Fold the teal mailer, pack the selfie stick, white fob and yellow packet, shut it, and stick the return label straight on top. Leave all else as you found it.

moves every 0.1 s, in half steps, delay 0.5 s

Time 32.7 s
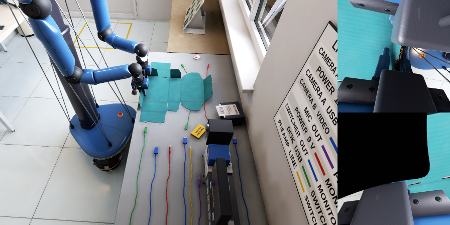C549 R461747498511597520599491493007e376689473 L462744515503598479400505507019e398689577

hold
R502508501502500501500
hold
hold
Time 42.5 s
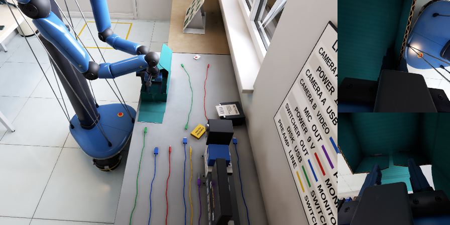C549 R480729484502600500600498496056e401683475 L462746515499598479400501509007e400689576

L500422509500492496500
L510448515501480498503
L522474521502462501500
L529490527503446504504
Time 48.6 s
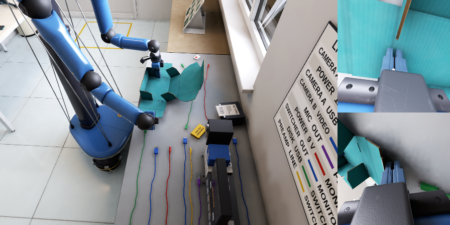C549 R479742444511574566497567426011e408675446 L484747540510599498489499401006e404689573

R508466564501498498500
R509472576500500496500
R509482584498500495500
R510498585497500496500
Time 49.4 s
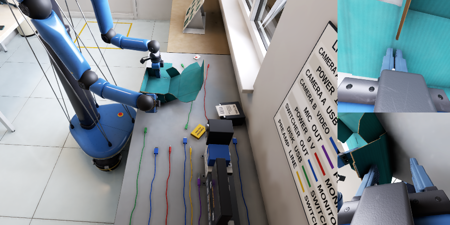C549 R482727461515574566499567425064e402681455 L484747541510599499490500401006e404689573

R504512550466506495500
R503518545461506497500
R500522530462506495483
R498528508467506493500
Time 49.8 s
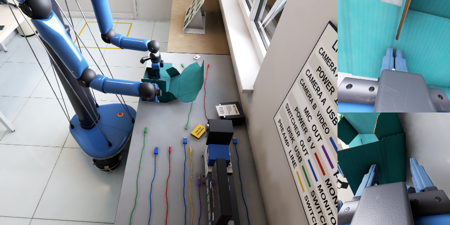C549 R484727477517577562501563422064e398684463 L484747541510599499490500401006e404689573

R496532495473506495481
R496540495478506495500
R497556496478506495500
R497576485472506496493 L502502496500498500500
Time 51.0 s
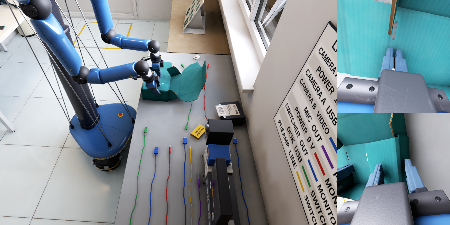C549 R485729489532591528498530405045e387687472 L484747541510599499489500401006e404689573

R501504498
hold
hold
hold
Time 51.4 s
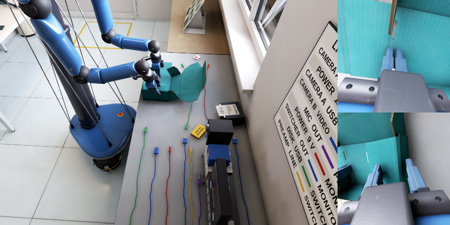C549 R485729489532591526498528404049e388687472 L484747541510599499489500401006e405689573

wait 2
R498482504497490501497
R493460508494476499500
R485456515490464497500
R476464519489454496494
R468476521485438494500
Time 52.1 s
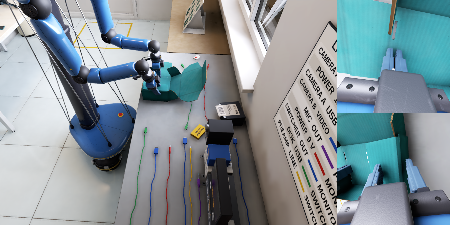C549 R485729489532591525498527404049e387687472 L484747541510599499489500401006e405689573

R463488521483426493495
R459498521481422492500
R457502520481422492494
R457508520481424494500
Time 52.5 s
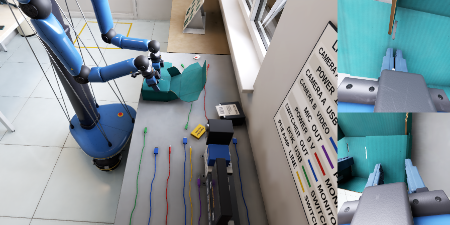C549 R483723491529592526514523404046e389687472 L484747541510599499489500401006e405689573

R456514517481424494495
R456526514483424493500
R458540511483428493497
R473560508489452496500
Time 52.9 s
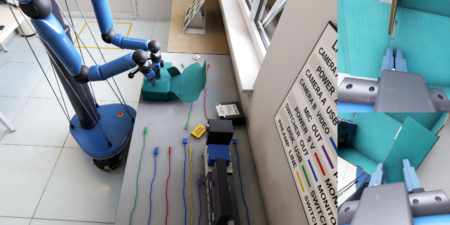C549 R475719495520594528562510422038e388687473 L484747541510599499489500401006e405689573

R486576504496482500497
R496588500
R494606490
R505502498502500501500 L506502497500500500500
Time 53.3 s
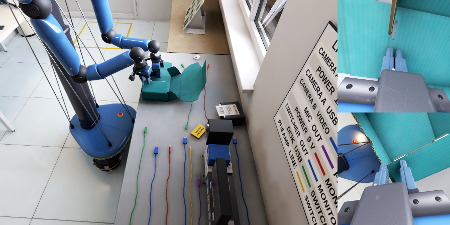C549 R466722499510597523595497469027e384688474 L484747541510599499489500401006e405689573

hold
hold
hold
hold
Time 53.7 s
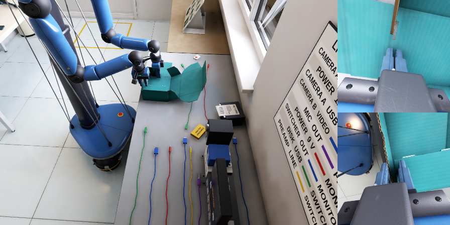C549 R463730502511597520599491491021e380688474 L484747541511599499490500401006e405689573

hold
hold
hold
hold
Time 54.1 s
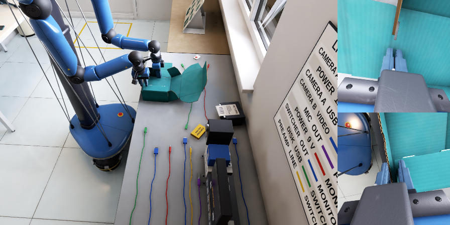C549 R463730502511597521599491492021e380688474 L485747540511599499489500401006e405689573

hold
R501486510502502501505
R504470523
R505470537
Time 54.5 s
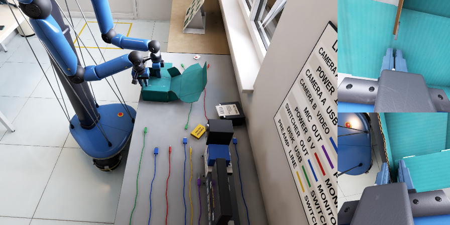C549 R463730502510597521599491492021e380688474 L485747541511599499489500401006e405689573

R505480549500500500500
R503490549
R503494540
R502496522
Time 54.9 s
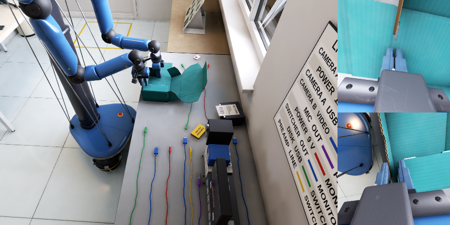C549 R463728503510597521599491491021e381688474 L485747541511599499489500401006e405689573

hold
R500500500
hold
hold
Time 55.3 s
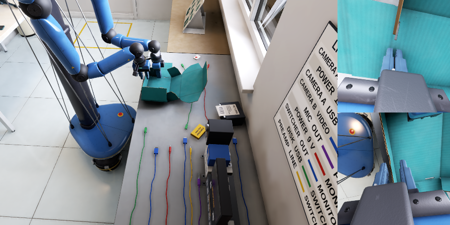C549 R464724513510597521599492491026e384687477 L485747541511599499490500401006e405689573

hold
hold
R498498499
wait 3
R493522496500502504503
R488546493500504509500
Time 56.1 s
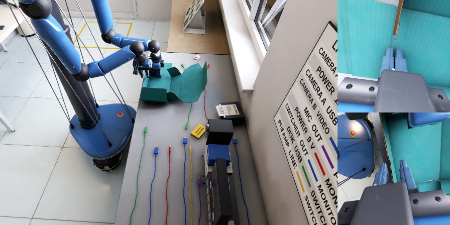C549 R464724515510597521599492491026e385687478 L485747541511599499489500401006e405689573

R492562493
R502568496499502502493
R505568498
R504558500501500498491
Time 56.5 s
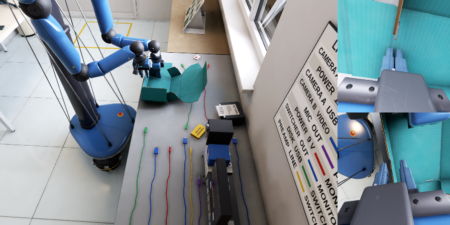C549 R464724514510597521599492491026e385687477 L485747541511599499489500401006e405689573

R503544499
R501530498500500500480 L498502499500500500524
R500514500
R500506500
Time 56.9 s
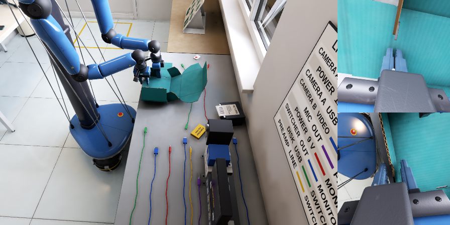C549 R463740513506598520599496489029e384688477 L485747541511599499489500401006e405689573

hold
R497506501 L500502500
hold
L503496499
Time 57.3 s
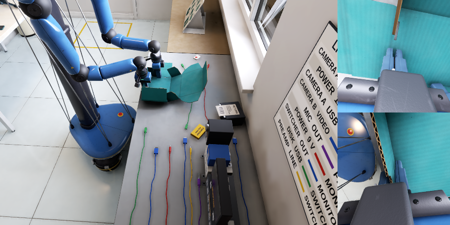C549 R463746513507598521599495490009e383688477 L485747541511599499489500401006e405689573

R497510501 L504476502
R497512501 L509448505500502500506
L515420506504510497500
L521408507506520497514
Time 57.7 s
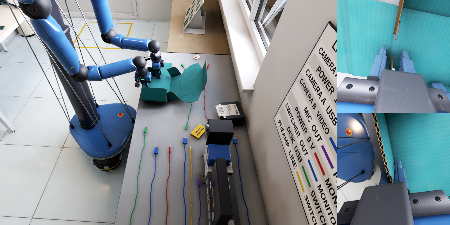C549 R464746513508598521599494490008e383688477 L484747541511599499489500401030e405689573

L522424505507532495500
L523448504511542492514
L520470502517560489500
L521482500520576484514
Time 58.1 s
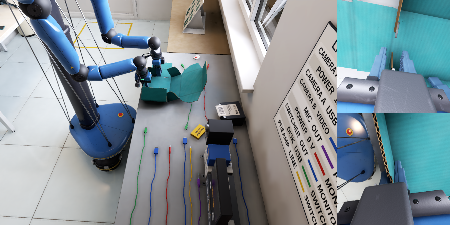C549 R464746513508598521599494490008e384688477 L485739541511599499488500401030e405689573

L522488498520584484500
L523492496522584485512
L527496497523584483500
L530498496523582483511
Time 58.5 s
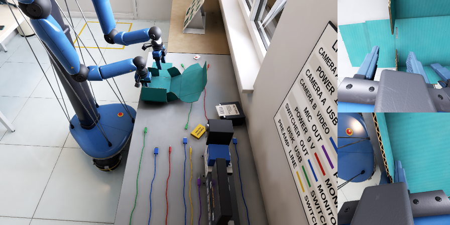C549 R464746513508598521599495490007e384688477 L490724542517599502461509408057e409689571

L535502494520580484500
L538508493518572487500
L525506496512544491500
L508502498505516496500
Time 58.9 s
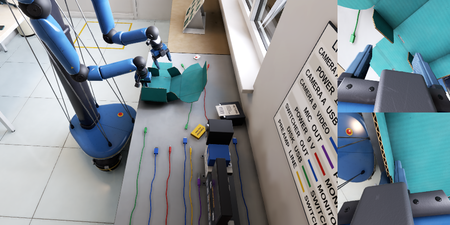C549 R464746513508598521599494490007e384688477 L495721542533594503414531459083e407689572

hold
hold
hold
hold
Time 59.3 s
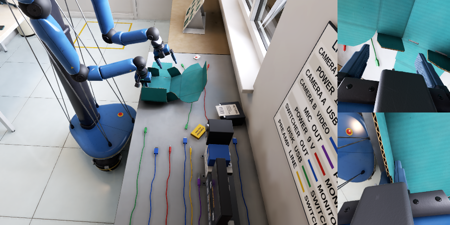C549 R464746513507598521599495490007e384688477 L502722540542591496410542508094e406689572

L504502502
hold
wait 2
R497512501500500504500 L512524500
R497512501501500507500 L521548500499500502497
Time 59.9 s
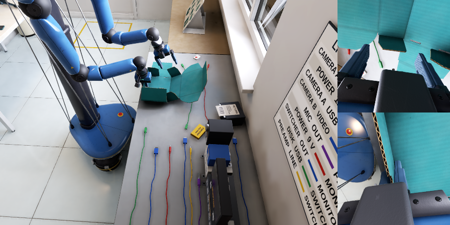C549 R464746513508598521599494490007e384688477 L502722540542591496410543509094e406689572

R497512501501502510500 L519560499500498504500
R497512501501502510500 L507556499501498510500
L478524502503500527500
L450488504505500546491
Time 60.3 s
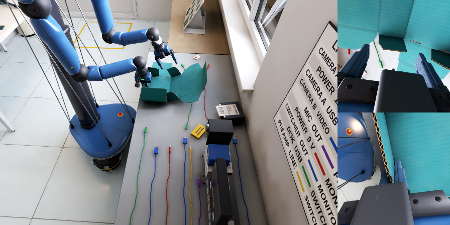C549 R464746513507598521599495490007e384688477 L502723540542590496410543509094e406689572

L434474507505500553500
L424486509504500550494
L434502507502500533500
L453514506501500514478
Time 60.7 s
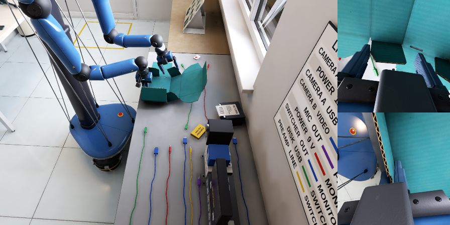C549 R464746513503598521599499490007e386687477 L504734540537593497407537509091e409689571

L468518505
R499512502500502504500 L482516504
hold
hold
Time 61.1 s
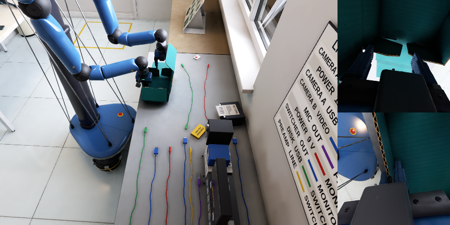C549 R464746513503598521599499490008e386687477 L491729541504600500401504509077e416688569

hold
L490516501502500505509
R499510502501502503515 L492516502
R499506502
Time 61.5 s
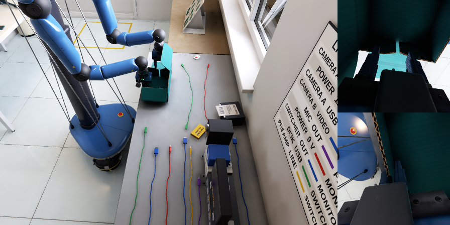C549 R464746513503598521600499490008e386687477 L487730542502600500400502509054e413688570

R499498502
R500476500
R501450498501502503511
R500420496
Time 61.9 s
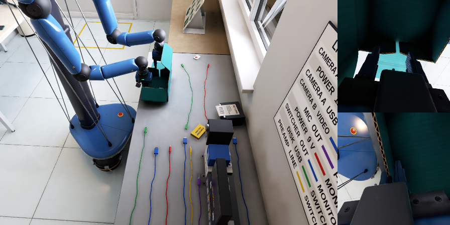C549 R464746513503598521600499490008e386687477 L487730542502600500400502509054e414688570

R502400488501504503500
R507402463512526502500
R513414439526552503500
R516426420532566504500
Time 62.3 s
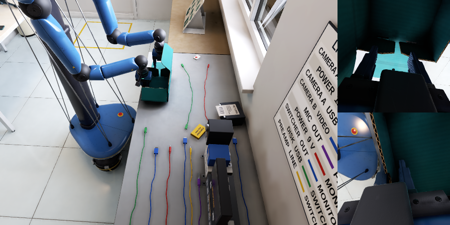C549 R463743513502598521599500490024e386687477 L487729542501600500400501509062e414688569

R524438410536570506507
R531458410540572515500
R540474410546572525512
R547490410547570530500
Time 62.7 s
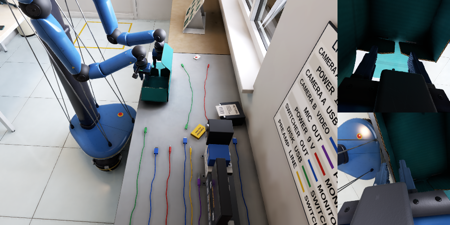C549 R464723507505596527597502476024e386687476 L487729542501600500400501509062e414688569

R549502410545568531516
R546524411534556537500
R540546415524540543514
R533562436517530544500
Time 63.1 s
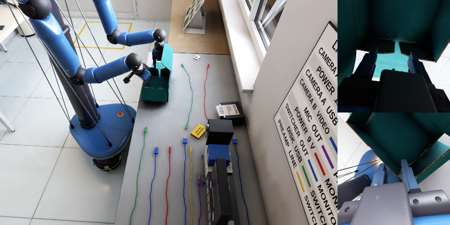C549 R471710486519584551565528430036e386687469 L487729542501600500400501509063e414688569

R525566466512522541500
R515552506505512528500
R508532539500504512500
R507518554497502501500
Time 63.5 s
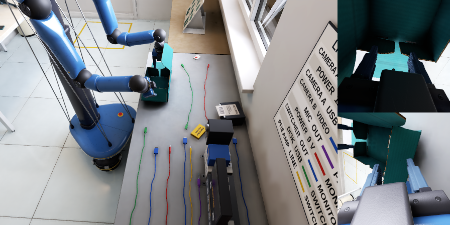C549 R481715466521574564520561423064e396684460 L487729542501600500400501509063e414688569

R506510556495500493500
R507504558491500491500
R508502561489502492500
R509504559481504494500
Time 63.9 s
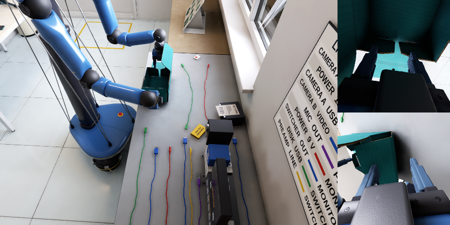C549 R484725464512573567498568426064e404680456 L487729542501600500400501509062e414688569

R508508557471504495500
R504514550462506495500
R502520538460508494482
R500524516464508494500
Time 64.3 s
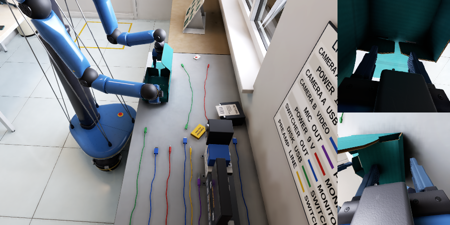C549 R486727478517577562501563422064e399683463 L487729542501600500400501509062e414688569

R498524495470506493481
R499526493477504492500
R501530498483504493500
R502534501485504494495
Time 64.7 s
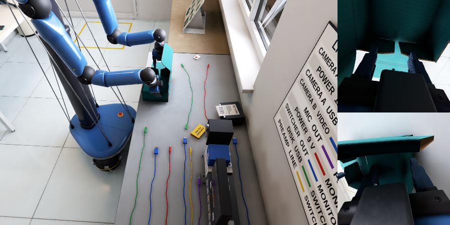C549 R486730489522589539499540408064e394685470 L487729542501600500400501509062e414688569

R500538500483504493495
R503540499479506493500
R503542499481506494490
R503526495486506497489
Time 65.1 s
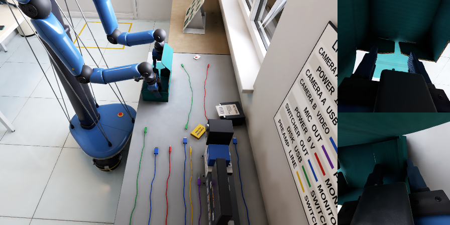C549 R486734488528593522497524403046e391686472 L487729542501600500400501509062e414688569

R501512494491504500484
R502504488492504502500
R502500492493502501490
R502500492495502502491
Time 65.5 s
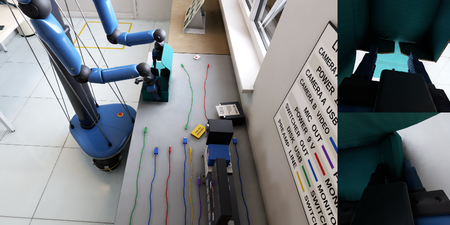C549 R487743487535594506494508401032e387687474 L487729542500600500400500509063e414688569

R502500496497502501492
R504500497500500500492
R503500499500500500493
hold
